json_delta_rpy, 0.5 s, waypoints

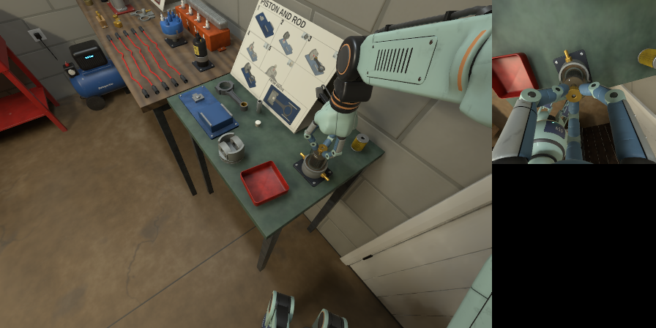R 459 158 112, 0 0 -100, 9 -100 0, 19, tips 0 -17 146, 15 9 146, -16 9 146. Base. Camera 44 233 580, 52 18 -83, 33 -94 0

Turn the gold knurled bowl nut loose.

{"arm": {"position": {"x": 0.2, "y": -0.8, "z": 1.1}, "rotation": {"roll": -0.1, "pitch": 0.0, "yaw": 63.3}, "grip": 0.03, "thumb": {"thumb_x": 0.0, "thumb_y": 19.4, "thumb_z": -10.9}, "index": {"index_x": -25.0, "index_y": -14.9, "index_z": -17.0}, "middle": {"middle_x": 26.0, "middle_y": -15.3, "middle_z": -18.1}}, "base": {"forward": -0.1, "left": 0.0, "turn_left": 0.0}}
